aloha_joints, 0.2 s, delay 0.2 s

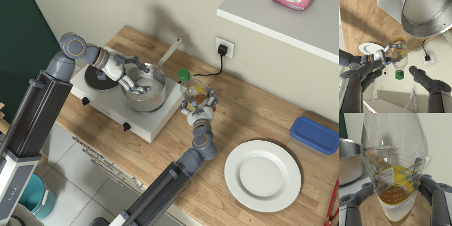R joints 9 97 174 63 -52 5, 818 -121 170, 76 59 -28, 65 -69 31, 74, tips 0 -46 145, 12 43 146, -12 47 147. L joints -3 121 215 33 -89 -134, 696 2 324, 42 -57 -70, 82 57 3, 58, tips 0 38 146, 12 -37 147, -12 -37 147. Torso joints 566. Camera 307 -434 1067, 38 34 -86, 57 -82 -7
[-0.052, 2.119, 0.215, 0.580, -1.552, -2.338, 0.46, 0.000, 0.038, 0.146, 0.012, -0.037, 0.147, -0.012, -0.037, 0.147, 0.161, 1.698, 0.174, 1.092, -0.911, 0.082, 0.59, 0.000, -0.046, 0.145, 0.012, 0.043, 0.146, -0.012, 0.047, 0.147, 0.566]

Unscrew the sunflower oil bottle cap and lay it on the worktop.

[-0.116, 2.148, 0.221, 0.465, -1.543, -2.647, 0.46, 0.000, 0.038, 0.146, 0.012, -0.037, 0.147, -0.012, -0.037, 0.147, 0.140, 1.698, 0.142, 1.092, -0.800, -0.209, 0.47, 0.000, -0.013, 0.139, 0.012, 0.015, 0.142, -0.012, 0.018, 0.143, 0.566]
